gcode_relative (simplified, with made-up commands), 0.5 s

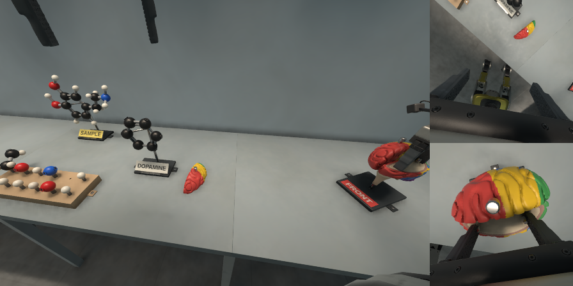R 223 -686 172, 1 -1 -100, -6 -100 1, 87. L 403 16 481, 0 0 -100, 0 -100 0, 110. Base. Camera 122 -31 487, 75 -29 -60, -36 -93 0

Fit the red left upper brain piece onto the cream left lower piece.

T1 G91 G1 X0.0 Y0.0 Z0.1 A0.0 B0.0 C0.0 S105.8
